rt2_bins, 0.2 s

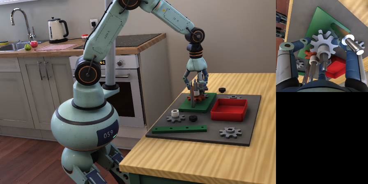R 334 339 85, 0 0 -100, 97 23 0, 60, tips 0 -42 146, 31 18 146, -30 18 146. Base. Camera 1054 -973 587, -61 73 -31, 79 60 -12

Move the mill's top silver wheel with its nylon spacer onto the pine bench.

0 128 128 132 128 128 128 175 128 128 128 128 128 128 128 127 128 128 128 128
